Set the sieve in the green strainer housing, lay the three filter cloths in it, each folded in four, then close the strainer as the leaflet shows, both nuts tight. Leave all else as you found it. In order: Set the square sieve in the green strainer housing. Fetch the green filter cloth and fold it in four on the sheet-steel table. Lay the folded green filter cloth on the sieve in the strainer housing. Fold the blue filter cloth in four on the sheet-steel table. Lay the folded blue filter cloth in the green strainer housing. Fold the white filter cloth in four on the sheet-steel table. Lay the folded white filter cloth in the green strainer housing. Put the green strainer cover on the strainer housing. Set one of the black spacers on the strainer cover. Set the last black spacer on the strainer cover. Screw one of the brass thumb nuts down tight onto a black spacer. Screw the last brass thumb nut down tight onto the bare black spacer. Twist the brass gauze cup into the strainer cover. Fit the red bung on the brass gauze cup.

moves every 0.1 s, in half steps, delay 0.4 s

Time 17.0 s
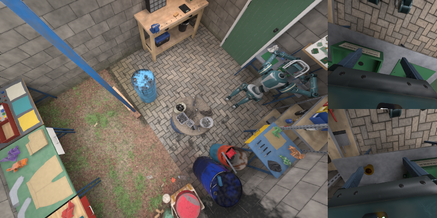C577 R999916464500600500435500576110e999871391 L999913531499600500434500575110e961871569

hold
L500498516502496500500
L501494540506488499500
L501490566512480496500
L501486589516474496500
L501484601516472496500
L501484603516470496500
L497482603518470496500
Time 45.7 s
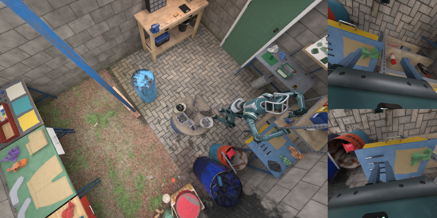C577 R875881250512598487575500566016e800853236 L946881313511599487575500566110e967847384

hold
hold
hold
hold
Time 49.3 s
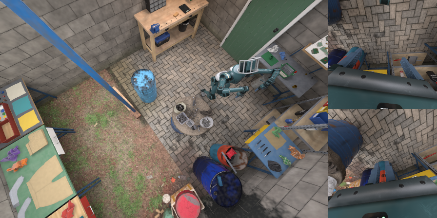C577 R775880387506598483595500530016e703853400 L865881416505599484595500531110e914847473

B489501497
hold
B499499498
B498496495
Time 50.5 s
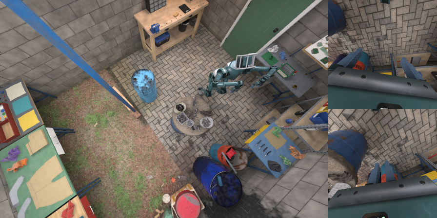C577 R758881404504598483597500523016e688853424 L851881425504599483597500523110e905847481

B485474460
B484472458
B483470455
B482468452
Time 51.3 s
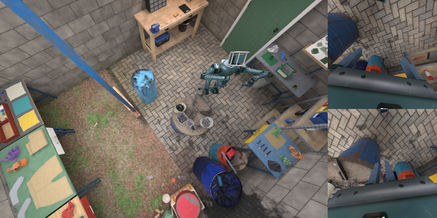C577 R711881421500598482600500500016e650853455 L806881421500599483600500500110e873847464

B479464445
B478463444
B478462443
B478462442
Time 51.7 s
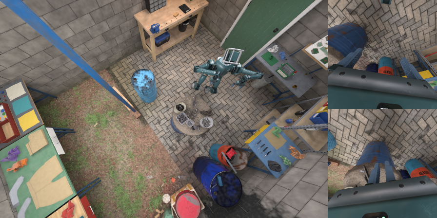C577 R681881440497598483599500483016e626853483 L774881424497599483599500483110e848847455

B478463442
B478463443
B478463444
B479464445
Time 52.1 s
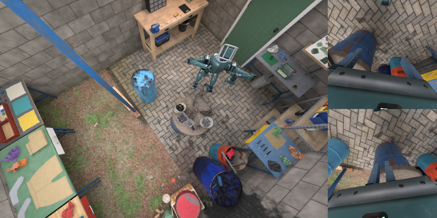C577 R652880465494598483594500466016e606853517 L741881433494599484594500466110e820847451

B479465446
B480466448
B481467450
B482468452
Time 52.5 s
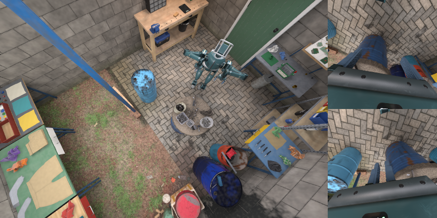C577 R628881495492598485587500450016e592853555 L710881448492599485587500450110e791847451

B483470455
B484472458
B485474461
B486476463
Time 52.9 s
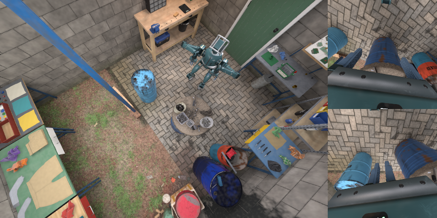C577 R611881526489598486577500437016e586853591 L685881466490599487578500437110e764847457

B488478466
B489480470
B491483474
B492486478
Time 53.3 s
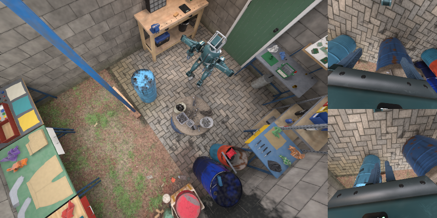C577 R603881549488598487570500428016e584853621 L669881481488599488570500429110e744847464

B493488482
B495490486
B497493490
B498496495
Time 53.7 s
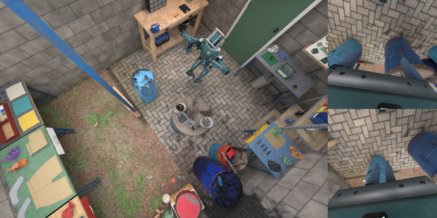C577 R597880571486598489562500421016e586853642 L656880496487599489562500422110e730847471

hold
hold
hold
hold
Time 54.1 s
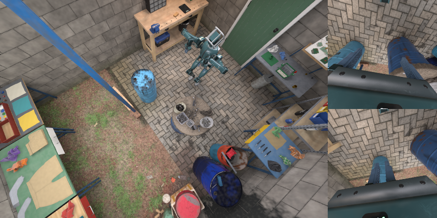C577 R595881579486598489559500419016e588853653 L651881502486599490559500419110e723847475

hold
R489482493495500507540
R478460483490500513540
R469440476484500520540
R460426471481500527540
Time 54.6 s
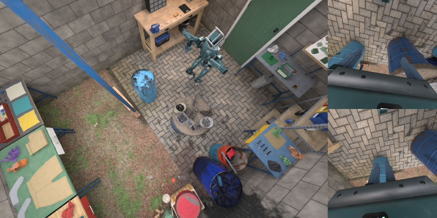C577 R596881579486598489559500419016e588853653 L652881502486599490559500419110e723847475

R455420467480500529540
R455420467480500529540e513472490
R455420467480500529540e513472492
R457420467480500529540
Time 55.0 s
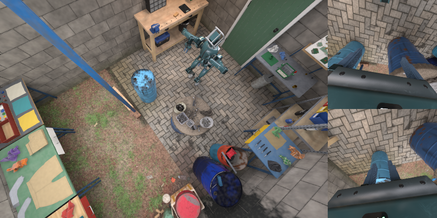C577 R591873576477596482559499419035e589850652 L652881502486599490559500419110e723847475

R458420469480500529539
R458418469480500529500
R458416469480500529500
R458418469480500529500
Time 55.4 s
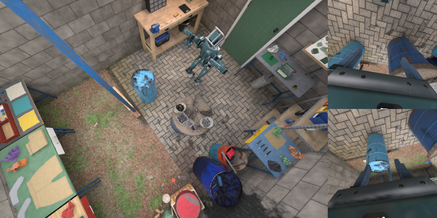C577 R582857569459586470559500419067e591844650 L652881502486599490559500419110e723847475

R462426473481500527500
R467434476483500522500
R473446481486500518500
R482462486490500513500
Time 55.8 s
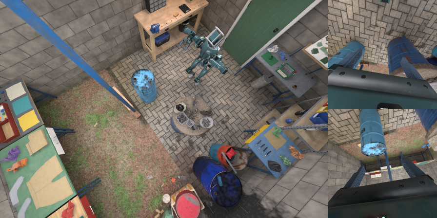C577 R572836561441568456559500419107e593840647 L652881502486599490559500419110e723847475

R491482493495500509500
R498494498
R500500500
hold
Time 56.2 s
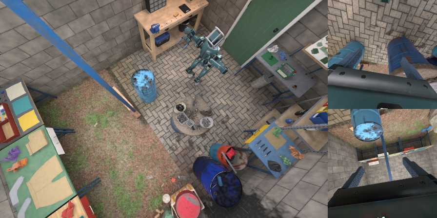C577 R564822556430551449559500419110e594838644 L652881502486599490559500419110e723847475

hold
hold
R504514483503500496500
R508528465507498491500
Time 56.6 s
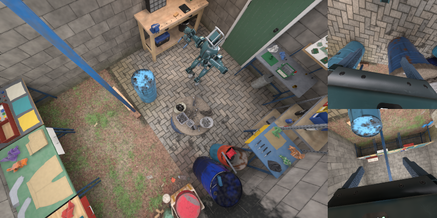C577 R563819555429547448559500419110e594838643 L652881502486599490559500419110e723847475

R513542444511494489500
R516552433512494486500
R517556429512494484500
R517554429512494484500
R517554429512494484500
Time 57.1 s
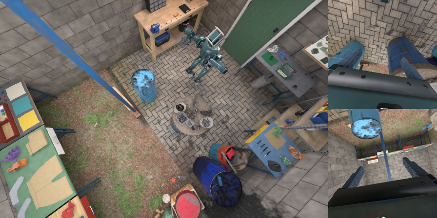C577 R564822551431550449560500420110e594837640 L652881502486599490559500419110e723847475

R517556429512494484500
R517554429512494484500
R517554431512494484500
R516550435512494486500
